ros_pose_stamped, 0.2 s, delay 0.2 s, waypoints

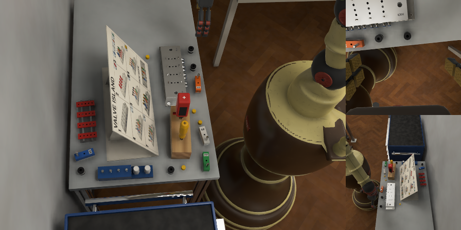R 386 -367 208, 0 0 -100, 0 -100 0, 132. Base. Camera 600 598 1280, -8 -46 -89, -100 4 7
pose: {position: {x: 0.3855, y: -0.3668, z: 0.2076}, orientation: {x: -1.000, y: 0.000, z: 0.002, w: 0.001}}
gripper: {position: 0.1320}
base: {forward: 0.0000, left: 0.0000, turn_left: 0.000}

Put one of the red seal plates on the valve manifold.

pose: {position: {x: 0.3856, y: -0.3655, z: 0.2080}, orientation: {x: -1.000, y: 0.000, z: 0.000, w: 0.000}}
base: {forward: 0.0217, left: -0.0477, turn_left: 0.054}
